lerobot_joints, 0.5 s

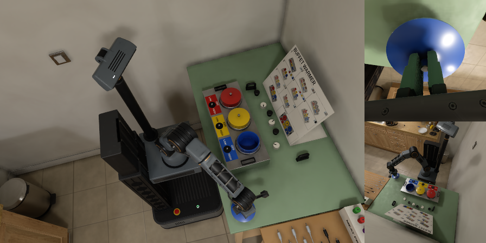R joints 56 25 96 0 59 -77, 324 -388 932, 0 1 -100, 36 -93 -1, 11. Torso joints 428. Base. Camera 221 -650 2240, -5 51 -86, 97 -20 -17
{"j1.pos": 55.8, "j2.pos": 24.5, "j3.pos": 96.4, "j4.pos": 0.3, "j5.pos": 59.4, "j6.pos": -76.8, "grip.pos": 12, "t1.pos": 428.4, "forward.pos": 0.0, "left.pos": 0.0, "turn_left.pos": 0.0}

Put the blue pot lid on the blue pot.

{"j1.pos": 41.6, "j2.pos": 9.7, "j3.pos": 101.3, "j4.pos": 0.1, "j5.pos": 69.3, "j6.pos": -63.0, "grip.pos": 0, "t1.pos": 428.4, "forward.pos": 0.1, "left.pos": 0.0, "turn_left.pos": 0.0}
